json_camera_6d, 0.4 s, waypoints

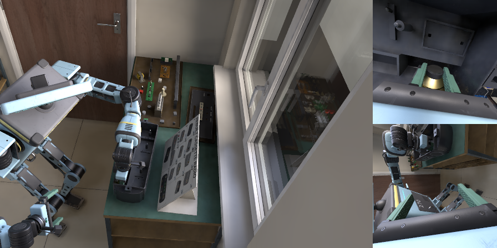R -504 318 1280, 18 -25 95, 6 97 24, 110. L -306 273 1593, -15 65 75, -11 74 -66, 39. Base. Camera 1461, 13 -65 -75
{"right": {"position": [-0.504, 0.318, 1.280], "rotation": [0.981, -0.017, -0.194, 0.064, 0.969, 0.239], "gripper": 0.110}, "left": {"position": [-0.306, 0.273, 1.593], "rotation": [0.983, 0.179, 0.041, -0.107, 0.739, -0.665], "gripper": 0.039}, "base": [0.000, 0.000, 0.000]}

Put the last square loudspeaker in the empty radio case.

{"right": {"position": [-0.504, 0.319, 1.281], "rotation": [0.981, -0.017, -0.194, 0.064, 0.969, 0.239], "gripper": 0.110}, "left": {"position": [-0.306, 0.272, 1.592], "rotation": [0.984, 0.173, 0.045, -0.100, 0.742, -0.663], "gripper": 0.049}, "base": [0.000, 0.000, 0.000]}
